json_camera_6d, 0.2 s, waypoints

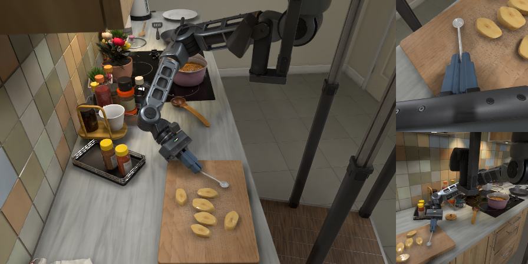R -4 114 926, 70 71 -8, -58 49 -65, 4. Camera 1604, 0 -79 -62
{"arm": {"position": [-0.004, 0.114, 0.926], "rotation": [0.419, -0.505, -0.755, -0.577, 0.494, -0.650], "gripper": 0.004}}

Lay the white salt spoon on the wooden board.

{"arm": {"position": [-0.004, 0.117, 0.930], "rotation": [0.420, -0.504, -0.755, -0.577, 0.493, -0.651], "gripper": 0.000}}
